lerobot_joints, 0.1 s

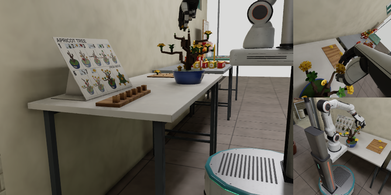R joints 1 -16 129 -54 61 65, 485 -98 1081, 4 5 -100, 48 -88 -2, 44, tips 21 33 177, 34 97 178, 9 99 178, -14 61 79, -32 59 72. Torso joints 526. Base. Camera 70 1471 945, 39 -90 -19, -92 -39 -2
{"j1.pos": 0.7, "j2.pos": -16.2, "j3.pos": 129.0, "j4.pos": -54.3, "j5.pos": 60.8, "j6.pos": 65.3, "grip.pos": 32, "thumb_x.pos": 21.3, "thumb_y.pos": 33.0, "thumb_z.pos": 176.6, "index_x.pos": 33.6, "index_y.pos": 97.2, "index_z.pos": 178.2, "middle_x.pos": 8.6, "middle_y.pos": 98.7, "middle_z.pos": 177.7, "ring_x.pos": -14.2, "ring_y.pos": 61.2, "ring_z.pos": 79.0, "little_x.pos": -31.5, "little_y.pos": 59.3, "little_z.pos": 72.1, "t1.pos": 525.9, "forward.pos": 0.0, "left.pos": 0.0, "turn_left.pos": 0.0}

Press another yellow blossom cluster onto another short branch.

{"j1.pos": -1.6, "j2.pos": -14.5, "j3.pos": 130.3, "j4.pos": -58.3, "j5.pos": 61.2, "j6.pos": 72.1, "grip.pos": 21, "thumb_x.pos": 23.7, "thumb_y.pos": 60.8, "thumb_z.pos": 169.6, "index_x.pos": 31.8, "index_y.pos": 84.0, "index_z.pos": 175.1, "middle_x.pos": 8.3, "middle_y.pos": 84.8, "middle_z.pos": 172.9, "ring_x.pos": -14.6, "ring_y.pos": 60.8, "ring_z.pos": 79.5, "little_x.pos": -31.0, "little_y.pos": 59.3, "little_z.pos": 72.1, "t1.pos": 525.9, "forward.pos": 0.0, "left.pos": 0.0, "turn_left.pos": 0.0}
